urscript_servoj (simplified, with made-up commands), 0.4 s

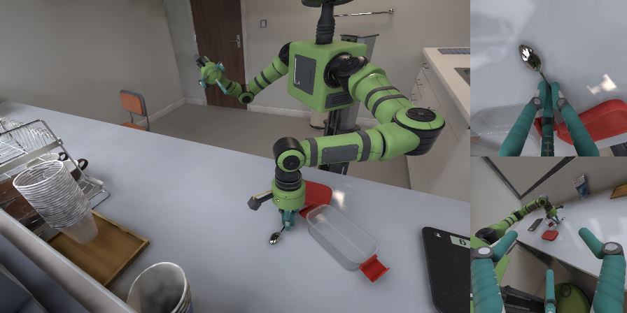R joints 41 25 -6 101 -70 88 -39, 467 -76 275, -4 99 -14, 100 3 -4, 102. L joints 53 77 -58 96 -101 89 44, 423 457 13, -2 5 -100, 45 -89 -6, 11. Torso joints 728. Camera 634 810 526, -18 -80 -57, -95 28 -9
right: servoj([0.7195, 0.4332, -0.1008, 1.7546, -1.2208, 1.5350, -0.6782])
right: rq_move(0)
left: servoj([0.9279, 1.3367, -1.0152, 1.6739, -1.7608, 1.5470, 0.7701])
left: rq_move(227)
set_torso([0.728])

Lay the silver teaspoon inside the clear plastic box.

right: servoj([0.7190, 0.4340, -0.0998, 1.7554, -1.2200, 1.5353, -0.6781])
left: servoj([0.9620, 1.3450, -0.9937, 1.6877, -1.7439, 1.6049, 0.7976])
left: rq_move(255)
